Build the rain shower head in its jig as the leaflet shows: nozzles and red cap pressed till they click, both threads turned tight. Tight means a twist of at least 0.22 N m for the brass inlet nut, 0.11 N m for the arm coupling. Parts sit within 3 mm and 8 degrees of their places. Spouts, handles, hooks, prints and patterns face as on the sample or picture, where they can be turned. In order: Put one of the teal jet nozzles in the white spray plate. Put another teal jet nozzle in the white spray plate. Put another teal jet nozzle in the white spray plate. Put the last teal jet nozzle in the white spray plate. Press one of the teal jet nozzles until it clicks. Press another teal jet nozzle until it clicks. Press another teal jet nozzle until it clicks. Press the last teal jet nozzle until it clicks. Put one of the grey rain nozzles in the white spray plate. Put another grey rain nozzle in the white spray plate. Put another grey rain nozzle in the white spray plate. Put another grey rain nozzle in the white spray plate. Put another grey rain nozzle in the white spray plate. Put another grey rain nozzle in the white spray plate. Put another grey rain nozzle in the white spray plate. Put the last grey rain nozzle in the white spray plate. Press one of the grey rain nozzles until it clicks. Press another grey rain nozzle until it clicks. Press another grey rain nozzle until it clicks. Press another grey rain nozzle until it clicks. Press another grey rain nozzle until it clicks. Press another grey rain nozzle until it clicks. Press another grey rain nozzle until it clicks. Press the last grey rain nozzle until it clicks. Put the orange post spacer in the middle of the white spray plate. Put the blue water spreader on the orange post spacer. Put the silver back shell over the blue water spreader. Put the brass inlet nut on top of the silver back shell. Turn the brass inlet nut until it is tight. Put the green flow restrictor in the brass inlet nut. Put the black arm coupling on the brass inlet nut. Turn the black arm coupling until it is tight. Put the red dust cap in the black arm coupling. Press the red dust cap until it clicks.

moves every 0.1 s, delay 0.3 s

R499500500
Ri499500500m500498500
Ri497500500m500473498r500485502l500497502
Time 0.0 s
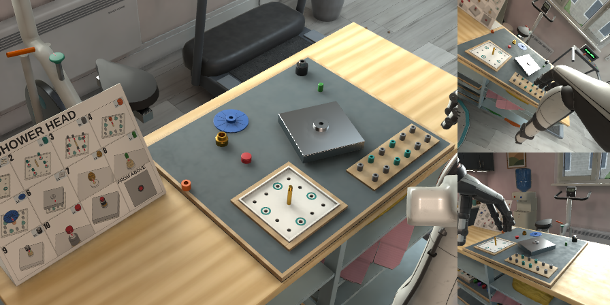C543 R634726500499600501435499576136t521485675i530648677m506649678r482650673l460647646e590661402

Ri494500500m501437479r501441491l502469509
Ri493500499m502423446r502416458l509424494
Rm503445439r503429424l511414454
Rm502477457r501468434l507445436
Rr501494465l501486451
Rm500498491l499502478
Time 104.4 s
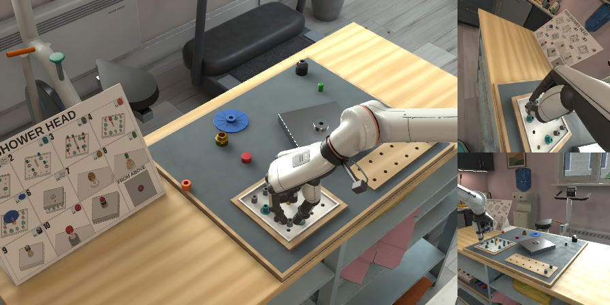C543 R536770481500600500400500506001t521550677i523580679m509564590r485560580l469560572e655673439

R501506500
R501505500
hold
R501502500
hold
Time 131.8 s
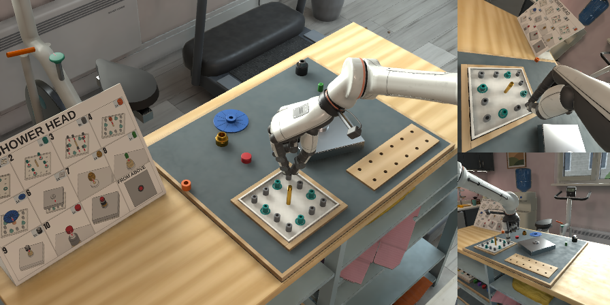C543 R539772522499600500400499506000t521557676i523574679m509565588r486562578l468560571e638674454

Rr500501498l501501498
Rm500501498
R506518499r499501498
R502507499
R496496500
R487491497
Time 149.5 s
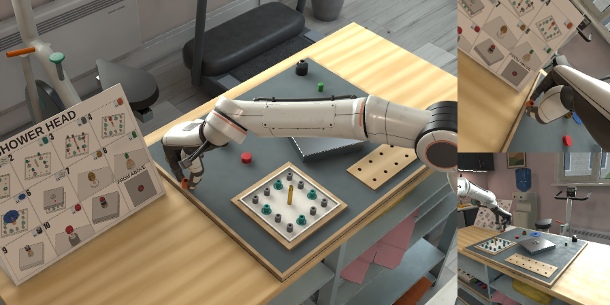C543 R477773514500600500429500570004t521548676i522585678m509562595r486558585l470557577e599689460

R545469491499485500500m500501497r500502498l500501498
R550476490499483499500
R553484488499482499500m500502498r499502499
R556491488499481499500
R557497488499481499500
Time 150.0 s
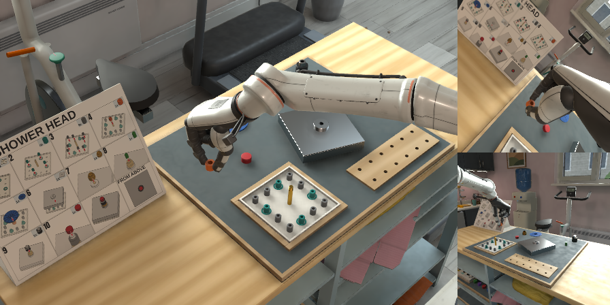C543 R494755510499600501416499555005t521548676i522585678m510563590r486559580l469559573e617679456

R555501489498481499500
R552503489498482499500
R546504490498484499500
R537505492499488498500
R526506495499491498500
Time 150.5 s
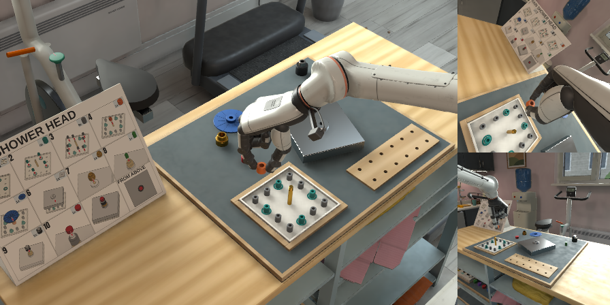C543 R523752505499600501403499523006t521548676i522585678m510564589r485560580l469559573e641673447

R515507497498494498500
R507509499
R502509500
R501506500
R501503500
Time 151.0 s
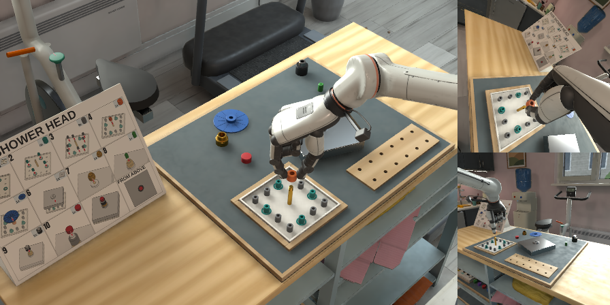C543 R538755502499600500400499505006t521548676i522585678m510564589r485560580l469559573e650672441

hold
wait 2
R500501500
R500504500
R500506499
R500506499
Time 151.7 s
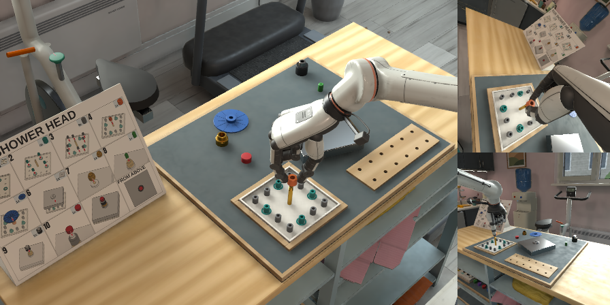C543 R538758501500600499400500505006t521548676i522585678m510564589r485560580l469559573e649672441

R501505500
R501505500
R501503500
hold
R501499500501500500500
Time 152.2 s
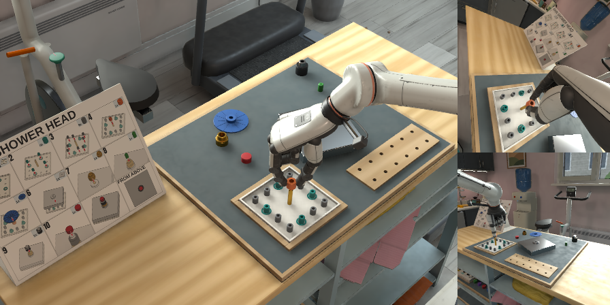C543 R537761501500600500400500505006t521548676i522585678m510564589r485560580l469559573e649672442

hold
hold
R500508500
R500516500
R501519500
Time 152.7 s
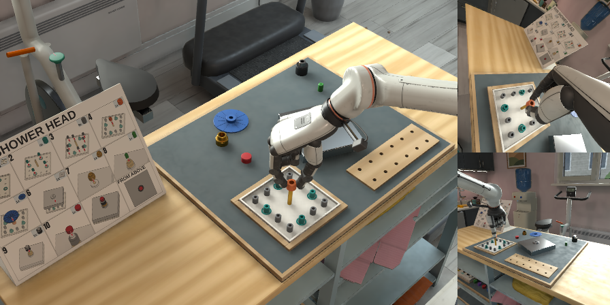C543 R538762501501600500400500505006t521548676i522585678m510564589r485560580l469559573e649672442

R501518500
R501518500
R501518500
R501514500
R501508500
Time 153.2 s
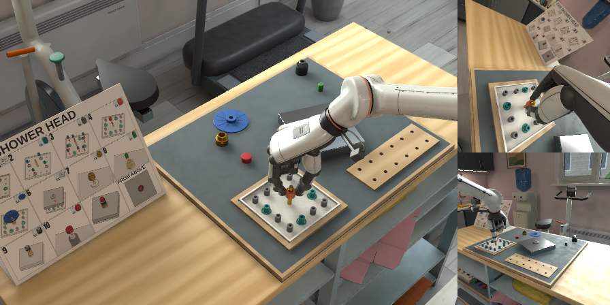C543 R537769501501600500400501505006t521548676i522585678m510564589r485560580l469559573e647672444

hold
hold
Rt502511497i502489497
Rt501504499i501496499
R501500499t500499500i500501500
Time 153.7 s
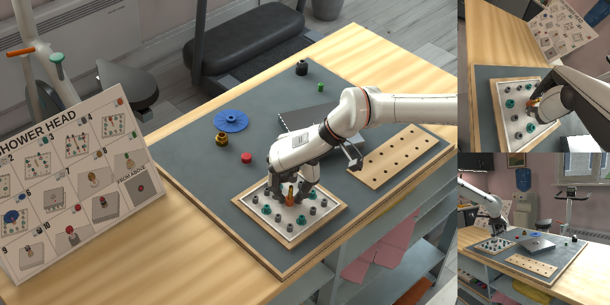C543 R537775502500600500400500506005t521548676i522585678m510564589r485560580l469559573e645672445

Rt500499500
Rt500498500i500502500
R501500500t500498500i500502500
Rt500494500i499507500m500499502r500499502l500499502
R501498500t500493500i499509500m500500503r500498506l500500504
R501489500t500496500i499509500m499498510r500499505l501497507
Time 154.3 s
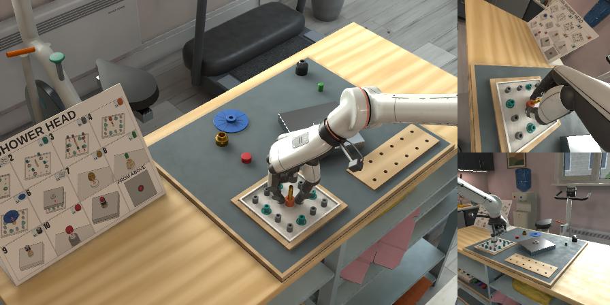C543 R537775501500600500400500506009t522545677i522587678m510564589r485560580l469559573e645672445

R501479500i499504500m499499506r500498509l501499504
R501474500i500499500m499499510l501497505
R500473501m500500508r500499507l501498504
R500472501r500500503l501498504
R501475500r500500502l501500503
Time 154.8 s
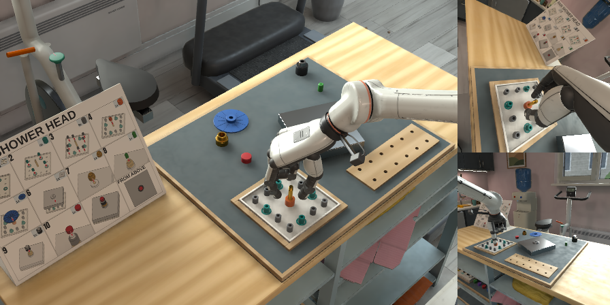C543 R538770501500600500400500505019t521539676i521597678m509562597r486557589l469557579e647672444

R501485500m500500502
R501495500
hold
hold
hold
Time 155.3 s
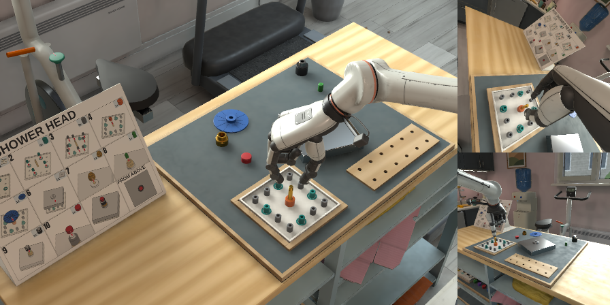C543 R538758501500600500400500505017t521539676i522595678m509562605r486557594l470555584e649672441

Rt500494502i499507502
Rt499478503i498525503
Rt500463502i499537501
Rt501458498i501544496
Rt501466496
Ri501515496
hold
